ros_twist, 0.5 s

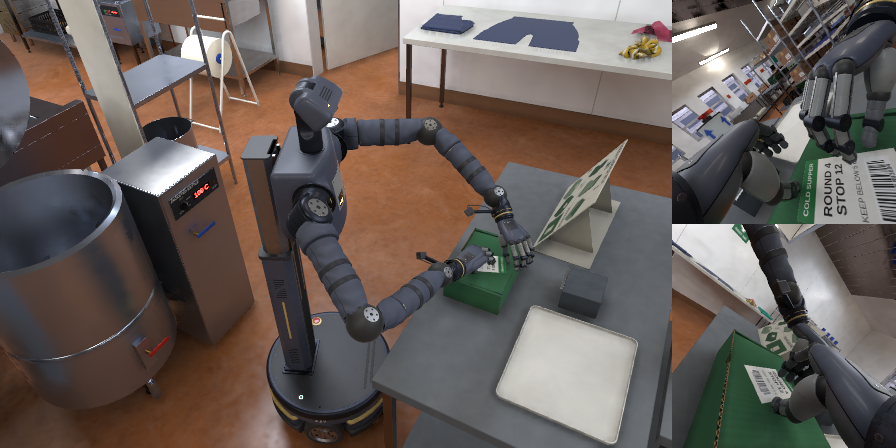R 552 -94 930, 40 41 -82, 56 60 57, 29, tips 12 25 124, 21 69 125, 4 70 125, -12 70 122, -28 72 109. L 657 -89 933, 16 -39 -91, -32 85 -42, 50, tips 14 -15 124, 21 -79 125, 4 -79 125, -12 -80 122, -27 -82 109. Base. Camera 357 -1320 2104, -15 76 -63, 99 13 -8

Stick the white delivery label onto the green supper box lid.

right_twist: {linear: {x: 0.000, y: 0.003, z: 0.000}, angular: {x: 0.00, y: 0.00, z: 0.00}}
right_gripper: {position: 0.044}
right_thumb: {thumb_x: 0.010, thumb_y: -0.002, thumb_z: -0.001}
right_index: {index_x: 0.000, index_y: 0.000, index_z: 0.000}
right_middle: {middle_x: 0.000, middle_y: 0.000, middle_z: 0.000}
right_ring: {ring_x: 0.000, ring_y: 0.000, ring_z: 0.000}
right_little: {little_x: 0.000, little_y: 0.000, little_z: 0.000}
left_twist: {linear: {x: 0.000, y: 0.000, z: 0.000}, angular: {x: 0.00, y: 0.00, z: 0.00}}
left_gripper: {position: 0.055}
left_thumb: {thumb_x: 0.002, thumb_y: 0.000, thumb_z: 0.002}
left_index: {index_x: 0.000, index_y: 0.000, index_z: 0.000}
left_middle: {middle_x: 0.000, middle_y: 0.000, middle_z: 0.000}
left_ring: {ring_x: 0.000, ring_y: 0.000, ring_z: 0.000}
left_little: {little_x: 0.000, little_y: 0.000, little_z: 0.000}
cmd_vel: {linear: {x: 0.000, y: 0.000}, angular: {z: 0.000}}
